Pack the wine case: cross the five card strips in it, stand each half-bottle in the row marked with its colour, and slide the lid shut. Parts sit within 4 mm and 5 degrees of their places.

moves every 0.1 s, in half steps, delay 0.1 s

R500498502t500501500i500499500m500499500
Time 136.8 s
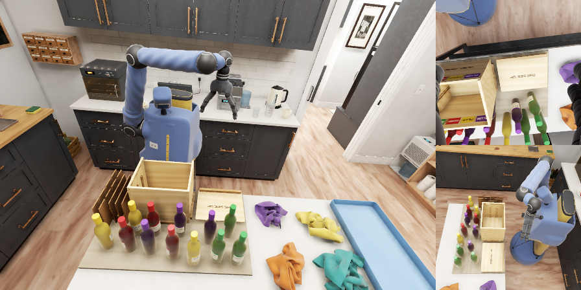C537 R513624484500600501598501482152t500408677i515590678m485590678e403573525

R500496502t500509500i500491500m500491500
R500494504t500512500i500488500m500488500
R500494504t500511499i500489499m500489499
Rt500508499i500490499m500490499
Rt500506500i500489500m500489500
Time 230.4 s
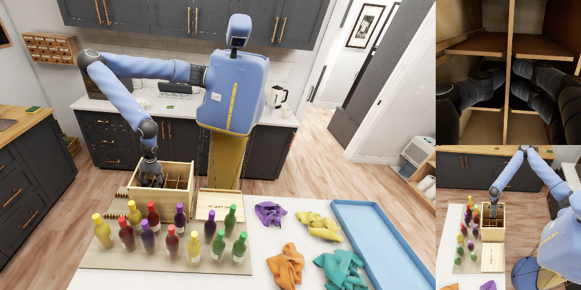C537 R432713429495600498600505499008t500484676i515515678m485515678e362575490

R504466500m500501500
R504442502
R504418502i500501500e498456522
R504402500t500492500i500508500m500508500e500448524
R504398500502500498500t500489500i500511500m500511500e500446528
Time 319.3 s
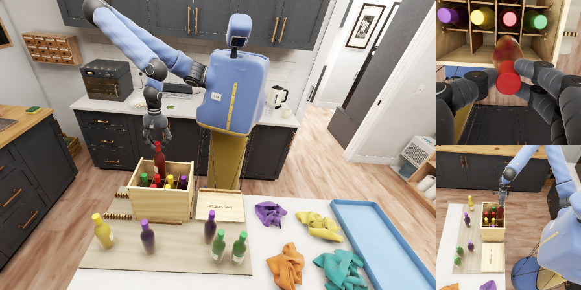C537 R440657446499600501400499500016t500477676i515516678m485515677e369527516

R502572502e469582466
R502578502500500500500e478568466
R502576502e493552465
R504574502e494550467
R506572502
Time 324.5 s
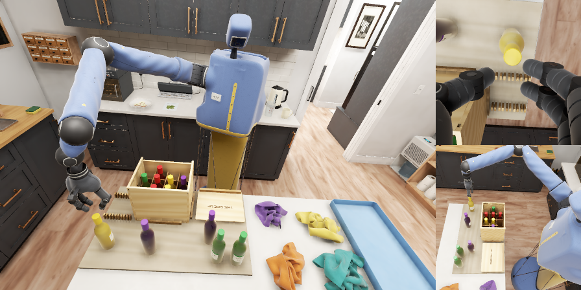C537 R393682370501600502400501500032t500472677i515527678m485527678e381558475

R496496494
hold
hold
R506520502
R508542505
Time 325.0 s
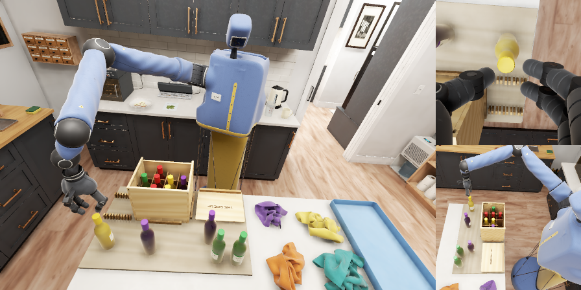C537 R391682368500600501400500500032t500472677i515527678m485527678e383559473

R508556505
R506556504t500504500i500495500m500496500
R504548504t500505500i500494500m500495500
R504536504t500505500i500494500m500495500
R504516502t500499500i500494500m500495500
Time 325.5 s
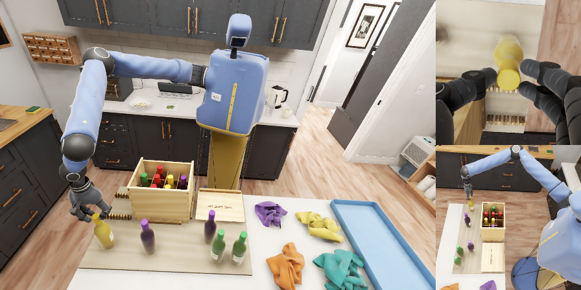C537 R392697368500600501400500500025t500475677i515522678m485523678e382567471

R502504502i500494500m500495500
Ri500494500m500495500
Ri500500499m500495500
Rm500495500
Rt500501499i500497499m500499499
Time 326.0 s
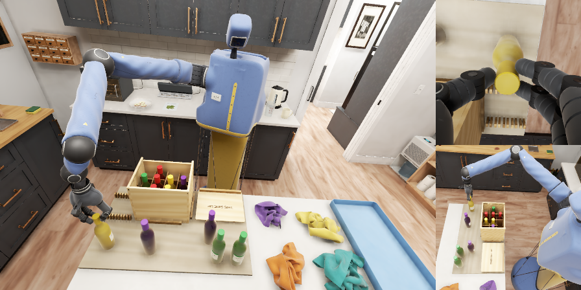C537 R392698368500600501400500500022t500473677i515518678m485517678e381569471

Rt500512496i500489497m500492497
Rt500519493i500484495m500487494
Rt500521492i500483493m500485493
Rt500522492i500482493m500484493
Rt500522491m500484493
Ri500481492m500483493
R504494502t500522491i500480492
Rt500523491m500482493
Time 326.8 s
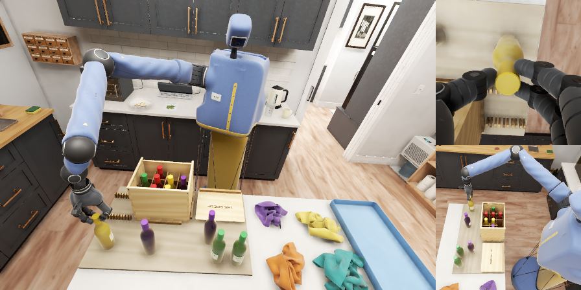C537 R392698368500600501400500500017t500476676i515516678m485515677e381569471

Rt500524490i500480491m500482492
Ri500479491
Rt500525489m500481492
Ri500478491
R504480502t500526488i500477490m500480491
R504454502t500527488
R504422502t500528487i500476489m500478490
R504394502t500529487e516448505
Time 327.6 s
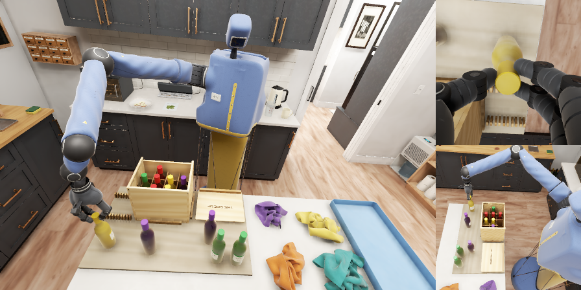C537 R392695368500600501400500500017t500476676i515516678m485515677e381567471

R506384502i500475489e520442505
R504382502i500475488
R504386500
R502388500
R502390500
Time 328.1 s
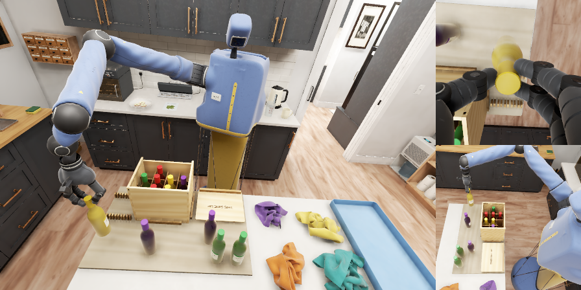C537 R392667368500600500400500500016t500476676i515515678m485515677e384550476

R504386500
R508388503e538450497
R510392507e550436500
R513406513e544442505
R522418522e527456510
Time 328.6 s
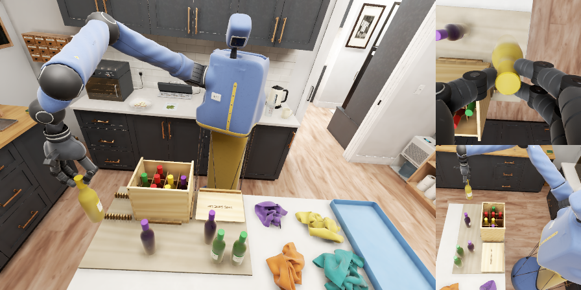C537 R393639368500600500400500500016t500476676i515515678m485515677e391534480

R529438534e509470517
R537454545e496474526
R548468558502498500500e487478533
R563480569e479484539
R570488578e473488542
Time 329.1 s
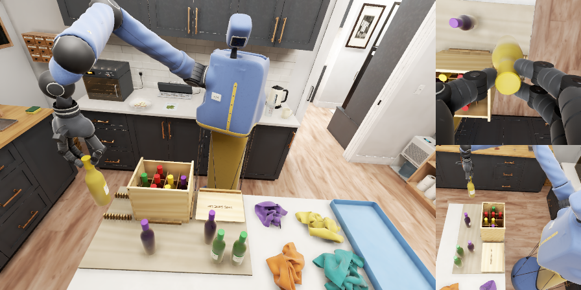C537 R401625378500600500400500499016t500476676i515515678m485515677e391523489

R574490580500500500500e473490542
R576494584e473492540
R576494584e475494536
R574492582e491480537
R572494582502500500500e503468538
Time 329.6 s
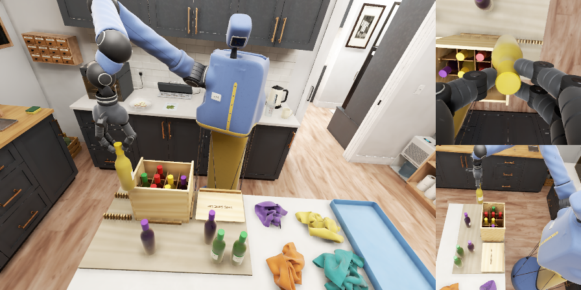C537 R420624399499600500400499499016t500476676i515515678m485515677e384519503

R576494582e499476534
R576492582e492488529
R572494582e488496525
R572494582e490496523
R570494578e493496519
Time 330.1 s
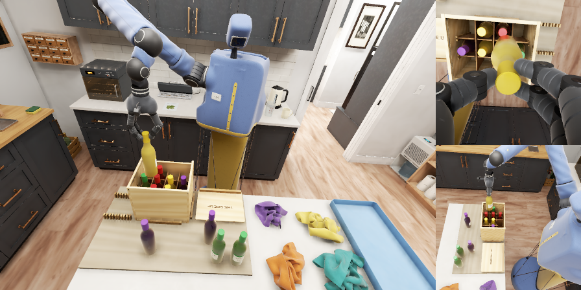C537 R439624421497600500400497499016t500477676i515515678m485515677e383513513

R567496573e495496514
R557504565t500528487i500474487e495500508
R546516550e494508500
R531532536e491516491
R520548528502500500500e485526483
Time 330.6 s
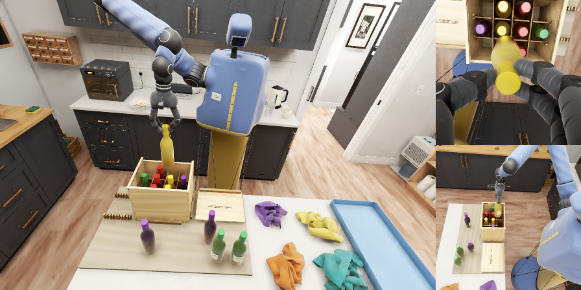C537 R454626439498600500400498499016t500476676i515515678m485515677e382511517

R512562521e482534477
R507576519e480542472
R505574516e474550470
R503556512e472552474
R503530508e479534486
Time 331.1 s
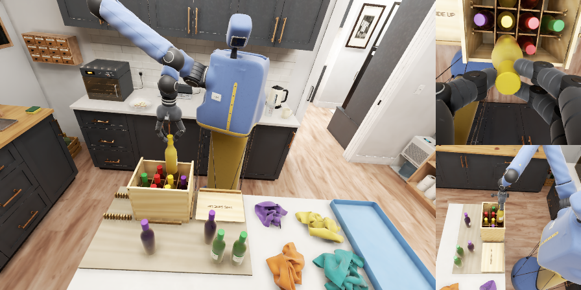C537 R456645445497600501400497499016t500476676i515515678m485515677e379520509

Re488516497
hold
hold
R504494502
hold
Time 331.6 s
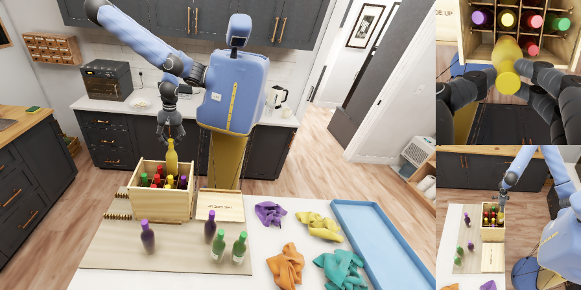C537 R456649446498600501400498499016t500476676i515515678m485515677e377524507

hold
R502496500
hold
hold
hold
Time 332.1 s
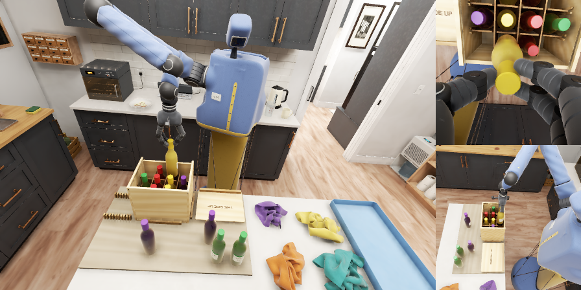C537 R456650445498600501400498499016t500476676i515515678m485515677e377524507

R506496502
R506500504
R506504504500500498500
R506504504
R506506504
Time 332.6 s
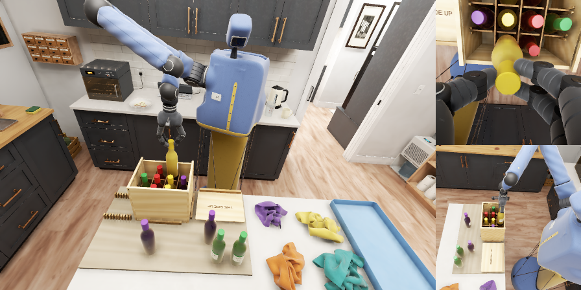C537 R457651446498600501400498499016t500476676i515515678m485515677e376525506

R506506502
R504506502
R504504502e496504500
R504504502i500473486m500479490e496504500
R504502500e496506500
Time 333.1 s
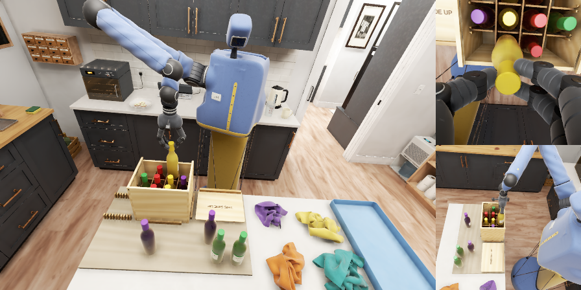C537 R457654446499600501400499499016t500476676i515515678m485515677e376527505

Re494506504
hold
hold
hold
hold
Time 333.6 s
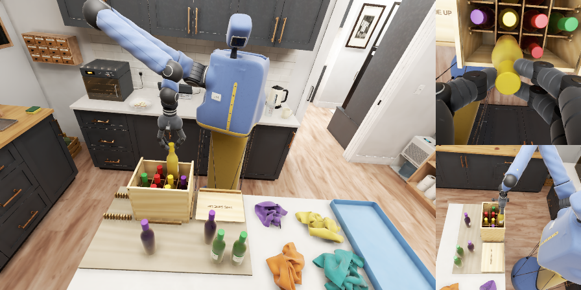C537 R457655446499600501400499499016t500476676i515515678m485515677e376527504

R504492502
hold
R504492502
hold
hold
R504516502
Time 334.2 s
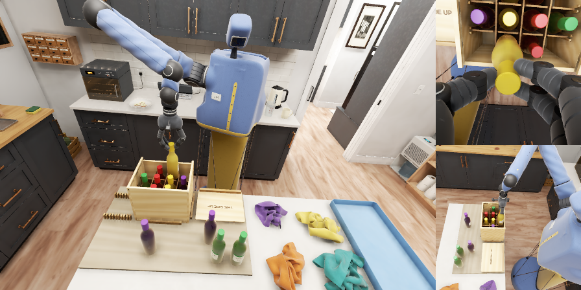C537 R457655446499600501400499499016t500476676i515515678m485515677e376527504

R504540502
R502560500e492540471
R502572500e495546465
R504578500e495550462
R504578502498500502500e495554462
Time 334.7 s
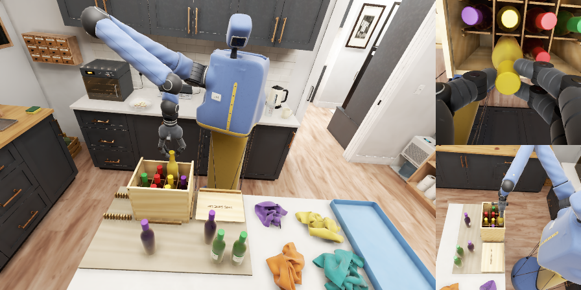C537 R457670446499600502400499499016t500476676i515515678m485515677e376534497

R502576502e495554465
R502574502e494554467
R502560502e494546475
R504548502e493540481
R504532502e497530488
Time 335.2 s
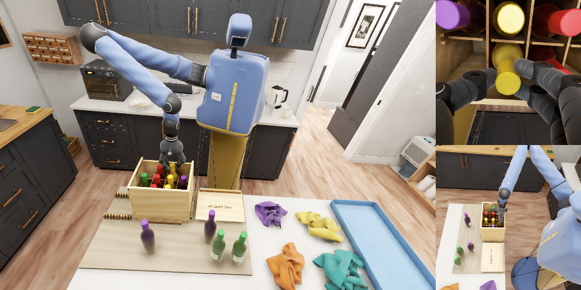C537 R457691446498600501400498499016t500476676i515515678m485515677e376548487

R504520502e494522494
R504508502e494514500
Re494506504
hold
hold
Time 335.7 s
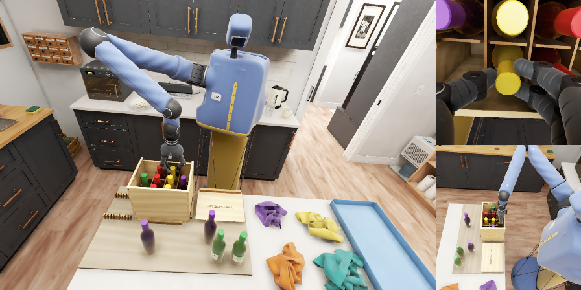C537 R457696446498600501400498499016t500476676i515515678m485515677e376552484

R502494500
hold
R504494502
hold
R504498502t500524490i500476488m500482492
Rt500510497i500490496m500492498
Rt500499500i500501500m500501500
Rt500498500i500502500m500502500
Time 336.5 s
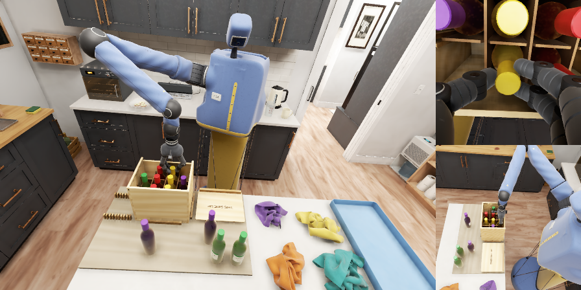C537 R457696446498600501400498499017t500476676i515516678m485515678e375552484

Rt500497500i500503500m500503500
Rt500497500i500503500m500503500
hold
Rt500501499m500502499
R504496500t500503499
R504478500t500503500i500500499
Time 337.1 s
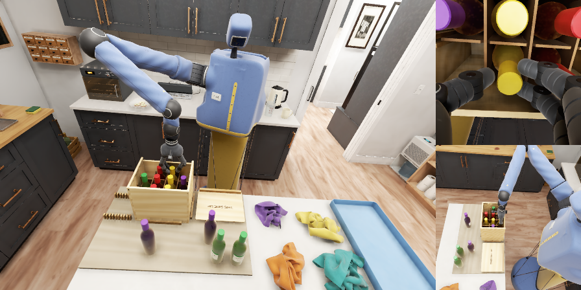C537 R457696446498600501400498499026t500472676i515521678m485520678e375552484

R502454500t500501500i500503499m500503500
R502428502500500498500t500498501i500506500m500506501
R504414502e489452545
R513424491500496498500t500498501e500456530
R526446476500492498500e512472507
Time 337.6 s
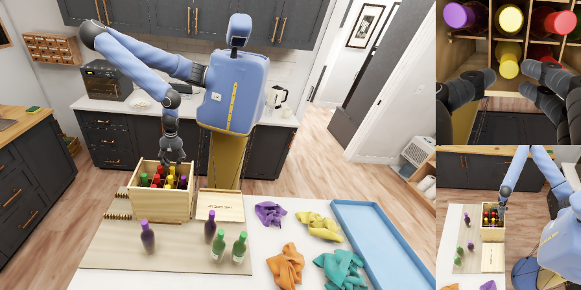C537 R457682446499600500400499499030t500473676i515525678m485525678e374544491

R542474455502488498500t500499500e530488472
R557494436502484500500i500501500e548498445
R566504427500480500500e559504434
R570506425500478500500e561506434
R572502427498476500500e565506437
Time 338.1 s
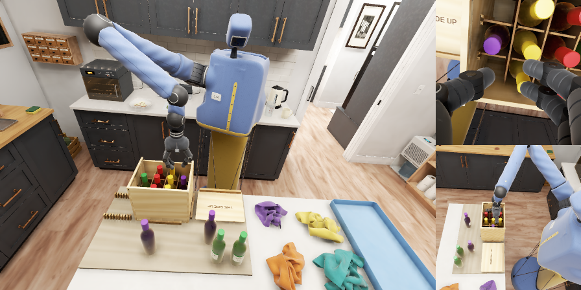C537 R468676432500600501401500486032t500472676i515527678m485527678e385539482

R570504429498478500500e565510439
R568504427498478500500e567510443
R570506425498478500500e570512443
R572506425498478500500e572514445
R570504425498478500500e572514449
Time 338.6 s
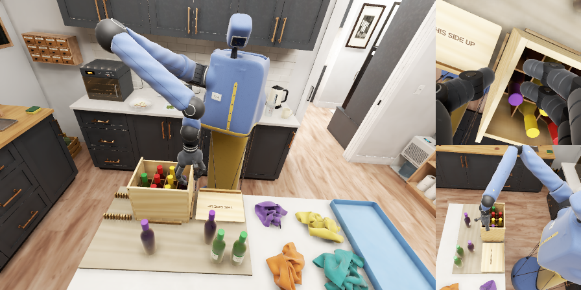C537 R486678412500600501406500465033t500472676i515527678m485527678e406541464

R570504425498478500500e574514453
R570504425498478500500e578514456
R568506429498478500500e577516460
R563506431498478500500e575516464
R552504446498484500500e560516470
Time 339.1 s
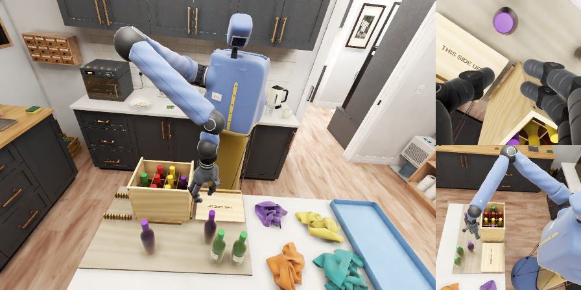C537 R504680391500600502416501446033t500472676i515527678m485527678e428543451

R539500461498490500500e542510481
R521498482498494500500
hold
R502496502
hold
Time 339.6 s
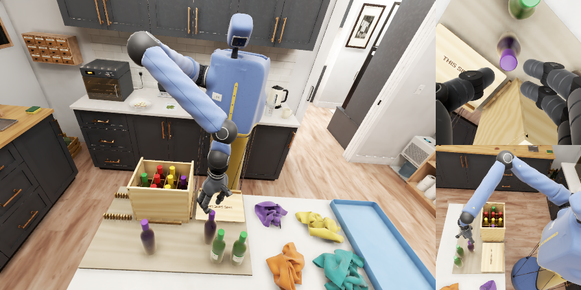C537 R513681381500600502421501439033t500472676i515527678m485527678e438545447

R502500500498500500500
R504518500
R504538498
R504554498
R502558500498500500500t500502500i500498500m500497500
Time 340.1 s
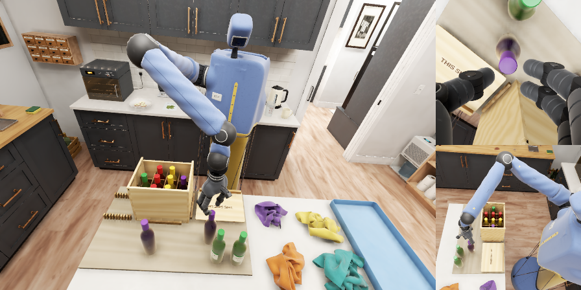C537 R513685381500600501421501439033t500472676i515527678m485527678e438548445

R502552500t500504500i500495500m500495500
R504540502t500504500m500495500
R504522502t500499500i500495500m500495500
Ri500495500m500495500
Ri500495500m500495500
